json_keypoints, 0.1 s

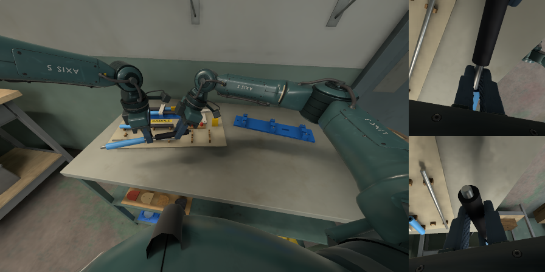R 488 5 939, -5 52 -85, -100 -8 1, 20. L 480 103 941, -1 0 -100, -100 -9 1, 9. Base. Head -12 44. Camera 110 -16 1273, 71 -14 -69, -20 -98 0
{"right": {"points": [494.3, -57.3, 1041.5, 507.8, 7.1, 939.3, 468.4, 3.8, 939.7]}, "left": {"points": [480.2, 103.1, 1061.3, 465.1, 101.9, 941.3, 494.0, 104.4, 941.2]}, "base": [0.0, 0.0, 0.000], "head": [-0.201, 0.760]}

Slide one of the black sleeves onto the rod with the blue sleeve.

{"right": {"points": [493.6, -50.3, 1041.4, 497.5, 13.6, 939.4, 477.5, 11.9, 939.5]}, "left": {"points": [480.1, 102.9, 1062.1, 469.4, 102.2, 942.1, 489.6, 104.0, 942.0]}, "base": [-0.1, 0.1, 0.000]}
